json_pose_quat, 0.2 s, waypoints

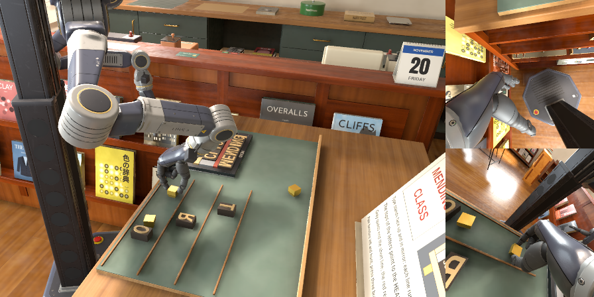R 266 -324 39, -3 1 -100, -88 47 3, 12, tips 16 27 124, 15 65 126, 6 44 74, -10 41 66, -21 39 60. L 163 126 -9, -52 -22 -82, -84 -4 54, 96, tips 15 12 123, 21 -106 124, 4 -106 125, -13 -107 122, -28 -104 102. Base. Camera 263 -1153 645, 13 85 -51, 99 -14 3
{"right": {"position": [0.266, -0.324, 0.039], "rotation": [0.010, 0.514, -0.857, -0.013], "gripper": 0.012, "thumb": [0.016, 0.027, 0.124], "index": [0.015, 0.065, 0.126], "middle": [0.006, 0.044, 0.074], "ring": [-0.010, 0.041, 0.066], "little": [-0.021, 0.039, 0.060]}, "left": {"position": [0.163, 0.126, -0.009], "rotation": [0.269, 0.709, -0.640, -0.125], "gripper": 0.096, "thumb": [0.015, 0.012, 0.123], "index": [0.021, -0.106, 0.124], "middle": [0.004, -0.106, 0.125], "ring": [-0.013, -0.107, 0.122], "little": [-0.028, -0.104, 0.102]}, "base": [0.000, 0.000, 0.000]}

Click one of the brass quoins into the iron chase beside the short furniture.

{"right": {"gripper": 0.007, "thumb": [0.015, 0.032, 0.124], "index": [0.016, 0.061, 0.124], "ring": [-0.010, 0.041, 0.065], "little": [-0.020, 0.039, 0.059]}, "left": {"position": [0.164, 0.126, -0.009]}}
